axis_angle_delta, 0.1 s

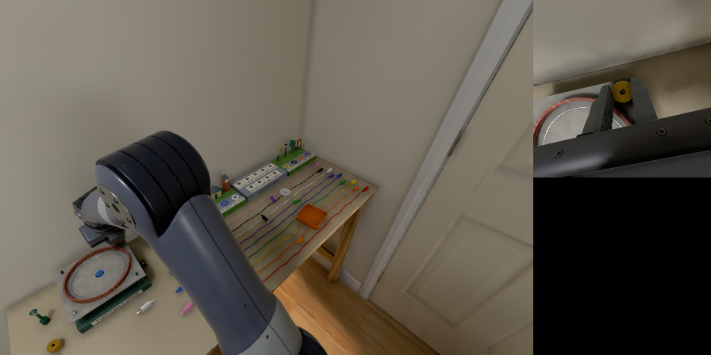R 617 136 868, 46 5 -89, 9 -100 -1, 23. Base. Camera 5 96 1428, 59 -52 -62, -66 -75 0

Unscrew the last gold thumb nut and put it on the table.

position: 0.1 -0.1 0.0; rotation: 0.00 -0.04 1.00 17.0; gripper: 1.4
base: 0.0 0.0 0.0
